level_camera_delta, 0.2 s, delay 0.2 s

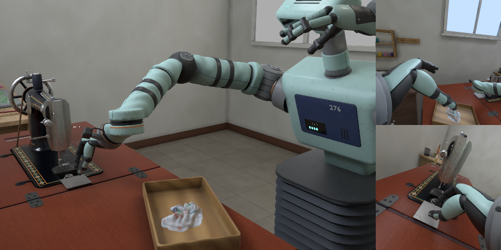R -279 346 836, -45 88 -11, -51 -16 85, 9, tips 13 24 105, 13 55 105, 5 36 62. L 190 30 614, -69 56 45, 67 29 68, 81, tips 13 10 103, 18 -89 104, 3 -89 105. Camera 390, 0 27 96, 100 1 0

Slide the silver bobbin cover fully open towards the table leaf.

R540447515500500500534t500476500i499524501m500500500 L500500500500500500500
